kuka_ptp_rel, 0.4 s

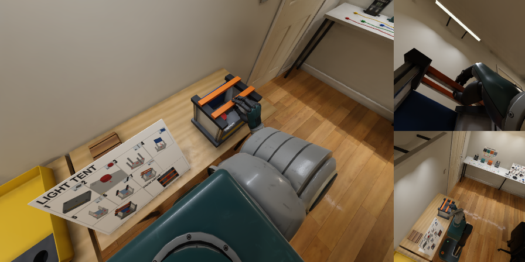R joints -29 -2 52 105 156 -65 -118, 297 -397 215, 100 5 0, 0 1 100, 13, tips 15 31 124, 23 59 125, 6 59 125, -10 42 56, -22 41 51. Torso joints 740. Base. Head -37 62. Camera 100 -42 661, 37 -28 -89, -60 -80 0

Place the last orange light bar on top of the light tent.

GRIP(19.9)
SET_thumb({thumb_x -0.8, thumb_y -12.0, thumb_z 2.3})
SET_index({index_x 1.1, index_y 7.8, index_z 1.3})
SET_middle({middle_x 0.1, middle_y 7.7, middle_z 1.4})
